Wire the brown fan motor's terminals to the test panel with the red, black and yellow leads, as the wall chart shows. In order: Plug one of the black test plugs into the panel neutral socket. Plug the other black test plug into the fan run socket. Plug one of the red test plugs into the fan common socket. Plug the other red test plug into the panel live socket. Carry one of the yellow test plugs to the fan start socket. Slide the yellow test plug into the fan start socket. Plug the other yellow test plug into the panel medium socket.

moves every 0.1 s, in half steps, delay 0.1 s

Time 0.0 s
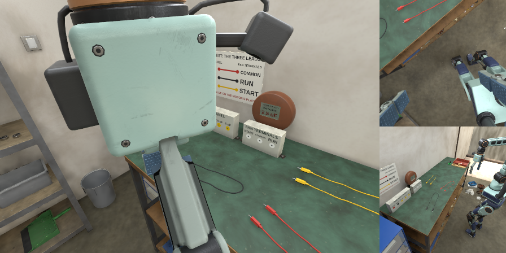C531 R490546281500600501537501407138e467473197

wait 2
B501503502
B502507504
B504511506
B505514508
B505517510
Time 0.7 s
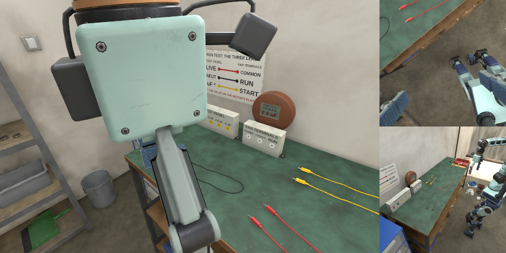C531 R489546285500600501538501408138e467473200

B506519511
B507522512
B508525514
B509528516
B509530517
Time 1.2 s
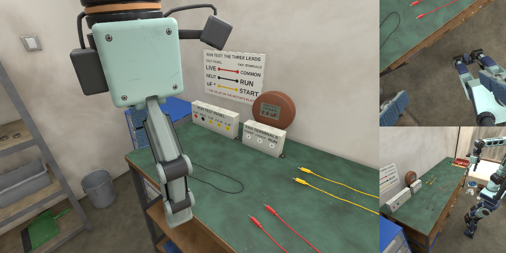C531 R484546299500600501543501410138e466473211

B510532519
B510533520
B511535520
B512537521
B512538522
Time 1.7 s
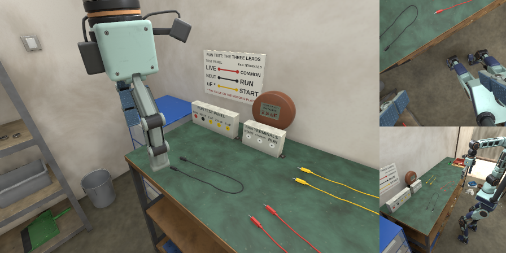C531 R475546319500600501549501413138e463473230

B512539522
B512539522
B512540523
B512540523
B512539522
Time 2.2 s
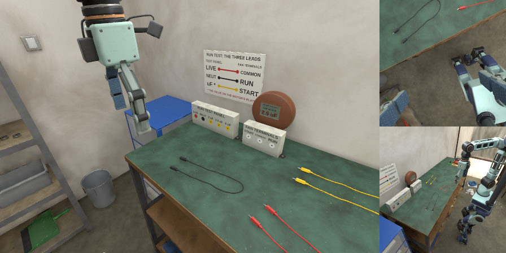C531 R462546342500600501556501417138e458473252

B512538522
B512537522
B511537521
B511535520
B511533519
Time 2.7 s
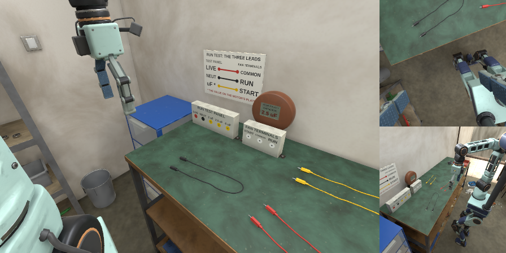C531 R449546363500600501563501422138e452473274

B510531518
B509529517
B508527515
B508524514
B507521512
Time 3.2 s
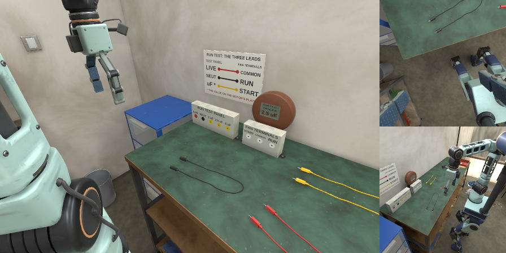C531 R437546379500600501568501426138e445473290

B506518510
B505515508
B504512507
B502509505
B501506503
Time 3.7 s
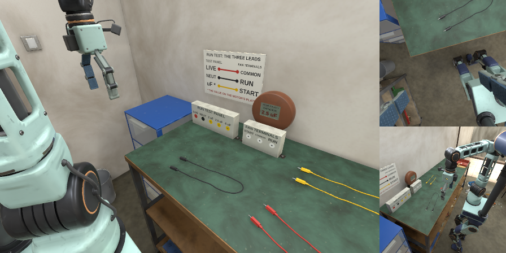C531 R430546387500600500570501429138e441473299

hold
hold
hold
hold
hold
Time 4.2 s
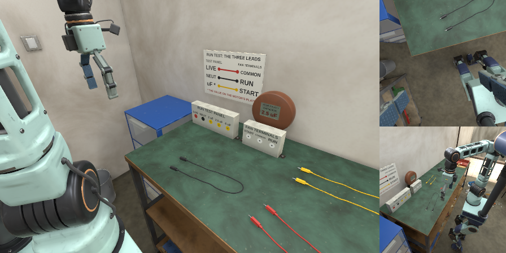C531 R429546388500600501570501429138e440473301

R506508502500494500460
R512518506502488498460
R526538514506474496460
R542558520508460494460
R558580526512446492460
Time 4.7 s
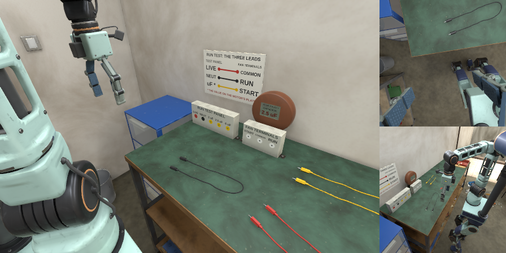C531 R433552390501600503580501440113e440473301

R568594533514436492460
R572602535518430494460
R574602535518430496460
R568592531518436498472
R562582529516442500500
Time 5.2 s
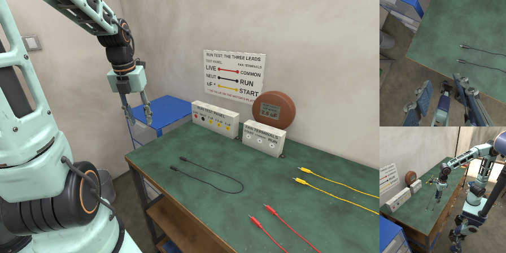C531 R452578399500598518600501497041e441473306

R558576526516448502500
R558576526514450502500
R558574526514452502500
R558574528514450504500e549526590
R562580531514446508500
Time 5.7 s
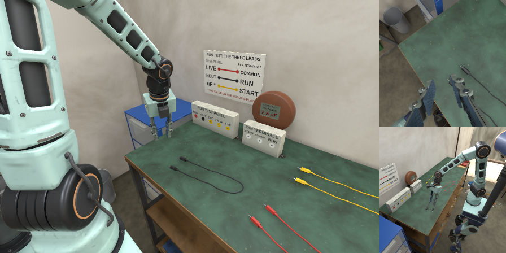C531 R467599406486595527590501544035e443475326

R564582533514444510500
R558578532512448510500
R550566526510456508500
R534546518508468506500
R518524512506482504500
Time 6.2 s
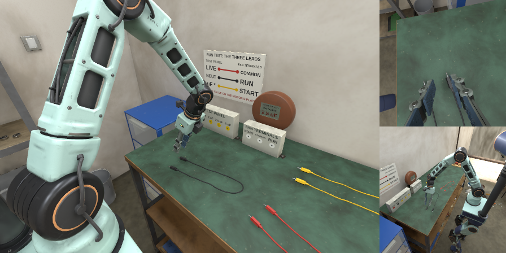C531 R482619414466591524560501580035e466490351

R508508506
R502502502
hold
hold
R500504500
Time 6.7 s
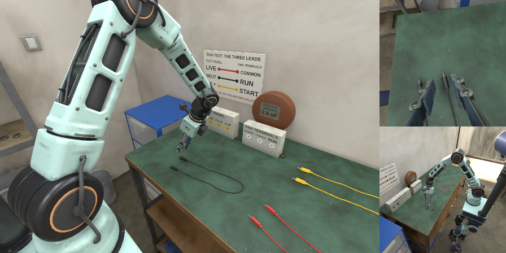C531 R484621415464590524556500583035e470493353

R500512500
R502528500
R502540502500498500495
R502546502e514526524
R500544500500500500495
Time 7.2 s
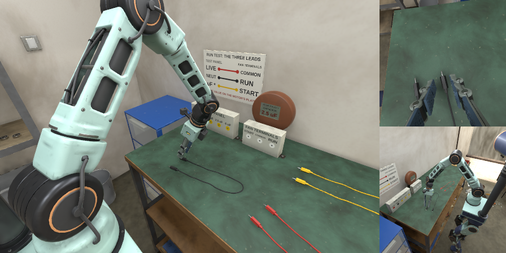C531 R484627415464590524555500583030e473496356

R500532500
R502518498500500500473
R500508498
R500502500
hold
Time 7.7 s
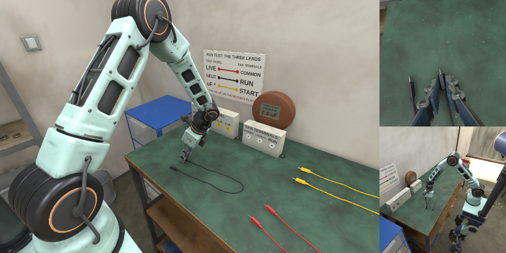C531 R484634415463590524555500584014e476501359

hold
hold
R500490500
R500474500
R500450500500502500500
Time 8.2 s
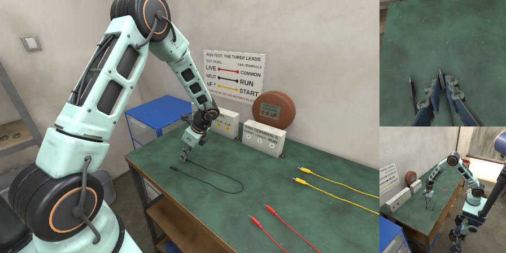C531 R484632415463590524555500583013e475500359

R500434504500506500500
R502434516500516500500
R504448530500530500500
R506470550500550500500
R507488566500568500500e462490508
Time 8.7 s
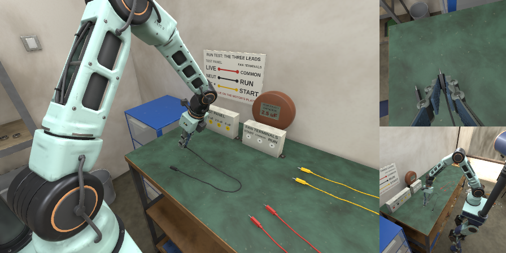C531 R485617420468590530569500573013e468492352

R507498578500580498500e454496518
R507500582500584498500e446500524
R509500584502588498500e434508535
R509502584502588496500e414520549
R507502586502584496500e391536563
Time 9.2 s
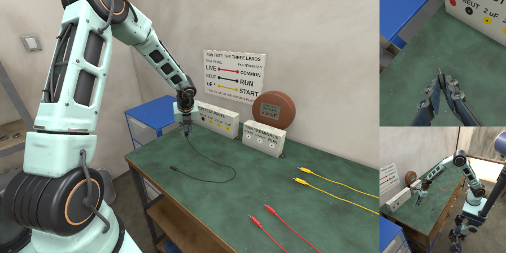C531 R487616441497590543600501505013e455492358

R507500584502580496500
R511500586502576496500
R517502586502572496500
R525508584502558496500
R535514574502538498500
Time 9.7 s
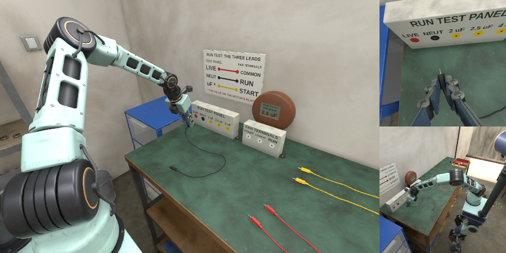C531 R490617464526590534579500439013e425511377

R540518556502520500500
R540518540
R528514526
R518508516502500500500
hold
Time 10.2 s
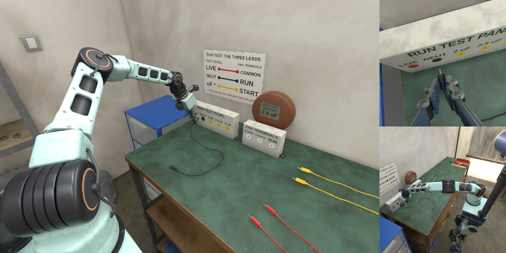C531 R499621476531590531570500429013e428529388

R502500502
hold
hold
hold
R502502502
R504502506
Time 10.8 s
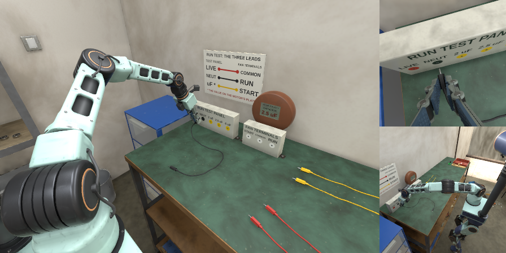C531 R499621477531590531570500429013e429530388

R508502508
R510500508
R510500506
R506500508
R506500508
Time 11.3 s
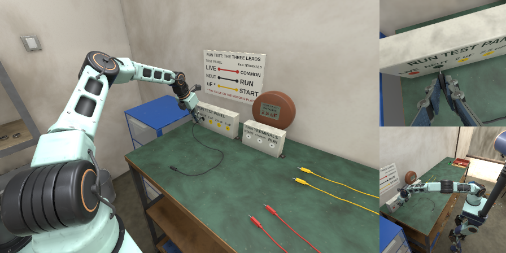C531 R501621479531590531570500429013e431532389

R508500508
R510500508
R510500508
R512500510
R514500512
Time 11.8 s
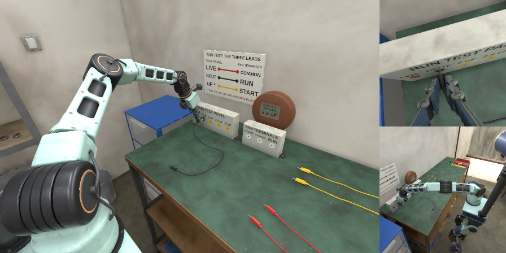C531 R503621481531590531570500429013e434534390

R512500512
R514502514
R518502516
R518502516
hold
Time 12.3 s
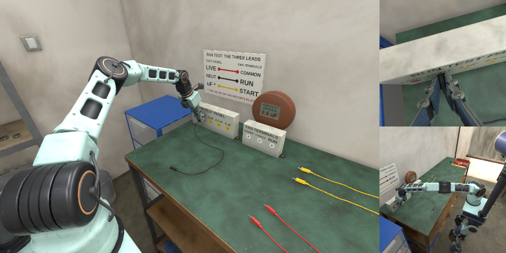C531 R504621482530591530570500429013e436536391

R510500508504500496500
R508500506e488502500
R504500502
R500500500
R498500498
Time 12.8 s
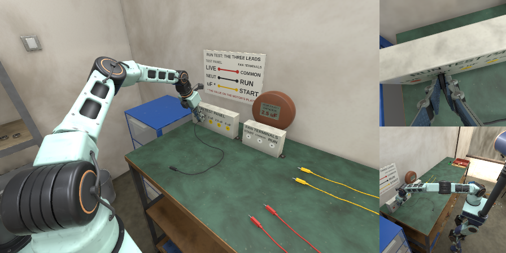C531 R504621482531590531570500429013e435536391

hold
hold
R500500498500500500512
hold
hold
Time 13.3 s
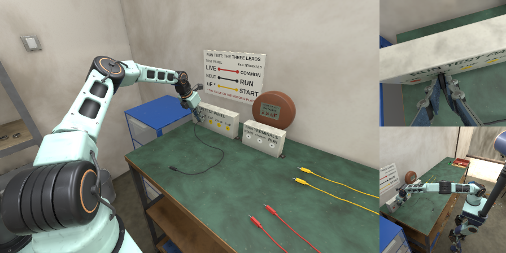C531 R504622482532590531570500429018e434535391

hold
R498496498500500500510
R494488494
R488476490
R480460482
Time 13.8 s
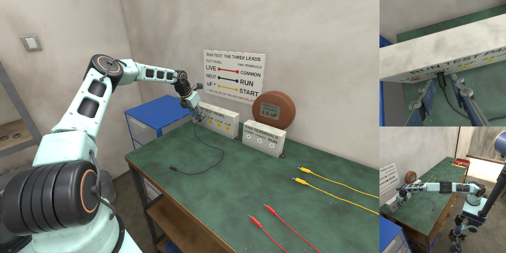C531 R503620481532590531570500429036e433534390

R478454470500494500500
R476466456498482502500
R477484438496466504500
R471496418494450504500e522402442
R465502396492434504500e547394428
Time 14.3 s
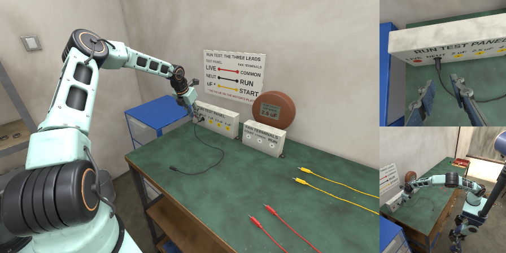C531 R497612469524590536583500444036e430517382

R459504384492424504500e569400419
R457504378492418504500
R455504376490416502500
R455504378490416502500
R455506380490416502500
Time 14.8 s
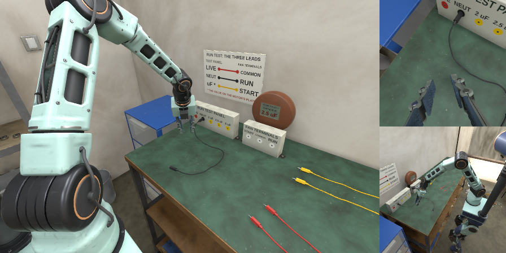C531 R486613437497593538599499512036e446492361

R457506380490418500500e524472454
R457504384490422498500e510478462
R461506396492428498500e506484468
R471514418492442498500
R478524442494460500500
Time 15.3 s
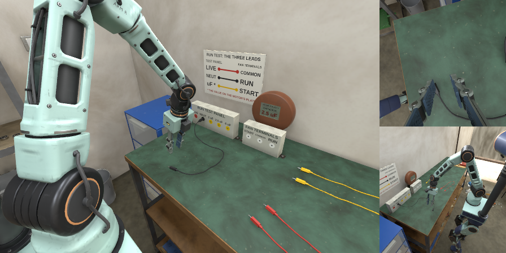C531 R475614407478595522567498574036e452484346

R488532468496478500500
R496534486498490500500
R500524496
R502514498
hold
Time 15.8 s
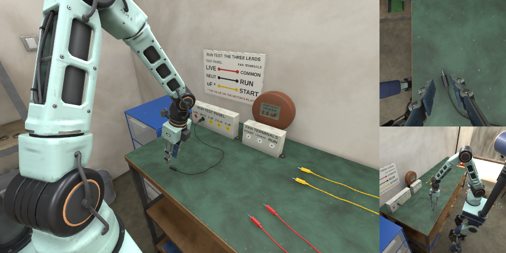C531 R472621401475595517555500583036e455485348

hold
hold
R500506500
R500514500
R502526500498498500500
R504538500498496500494
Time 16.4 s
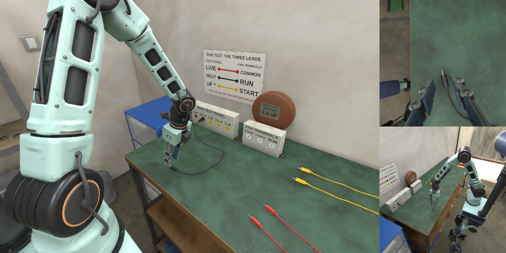C531 R473624401476596517555500583036e456486349

R504544500
R504542500500500500492
R502530498
R500518498502500500473
hold
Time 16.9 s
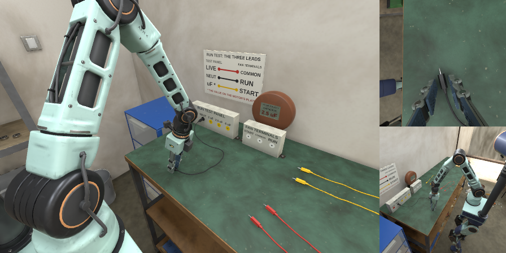C531 R474634401475596515554500584026e461492356

R500504496
hold
hold
R500492500498500500500
R500480500
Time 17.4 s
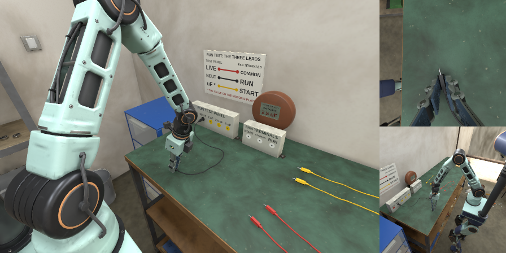C531 R474634400475595516554500584013e462492356

R502454500e472476478
R506436500500504500500
R520434498500512500500
R540444496500524500500
R568464495500540500500
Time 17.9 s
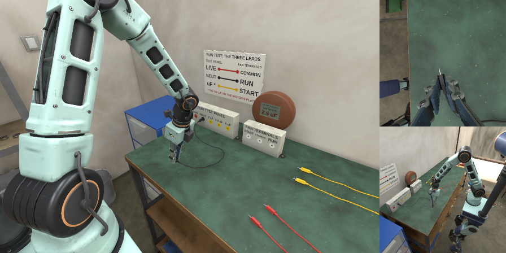C531 R477620400477596518559500580013e456486349

R592486493500556500500
R610498493500568500500
R620500491500574500500e520512514
R624500489498576498500
R626502491498576498500
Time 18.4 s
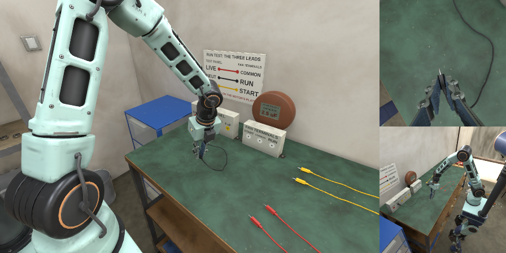C531 R504617398489595528594501534013e460486347

R624500493500576496500
R626500493500578496500
R626500493500578496500
R622502495500574498500e518544550
R616504503500568498500
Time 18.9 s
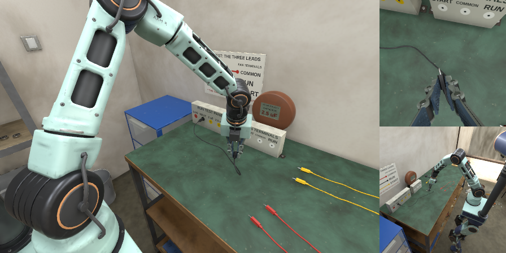C531 R538617396510596527593501463013e467493355

R608506513500558496500
R594512523500542496500
R576518531500526498500
R556518534
R538516532502504498500
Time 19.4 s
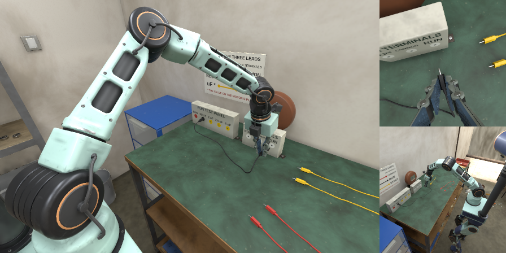C531 R564620401520596520571500429013e474509368

R522510522
R510506514
R504502508
hold
hold
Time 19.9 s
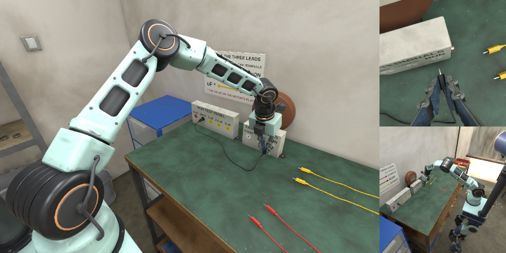C531 R568622406521596520570500429013e479515371

hold
R502500500
R506498504
R508498506
R510500506
R510500508
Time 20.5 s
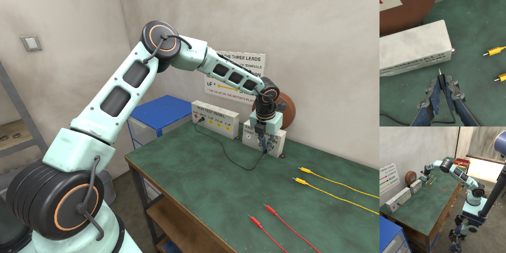C531 R570621407521596520570500429013e479516371

R508500508
R508500508e502512508
R508500508
R508500510
R508500508
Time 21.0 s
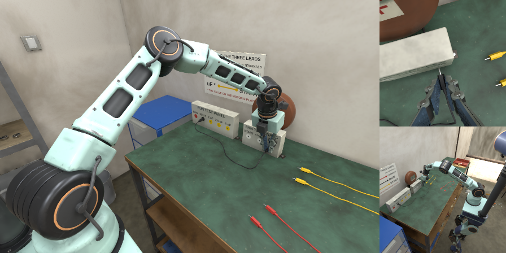C531 R572622409521596520570500429013e480519372

R508500506
R508500508
R510500510
R510500510
R512502512
